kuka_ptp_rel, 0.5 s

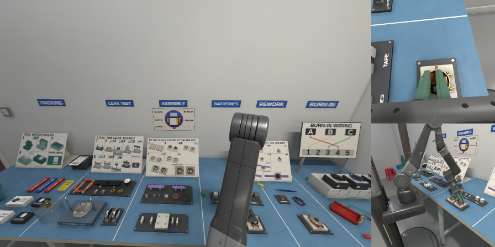R joints 12 43 105 106 -36 128, 445 -190 47, 17 -61 -78, -97 -26 0, 9. Torso joints 460. Base. Camera -79 27 742, 89 28 -35, 30 -96 0

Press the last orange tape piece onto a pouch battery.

PTP_REL {A1 -0.16, A2 0.34, A3 -1.32, A4 1.39, A5 -0.36, A6 -1.56}
GRIP(20.9)
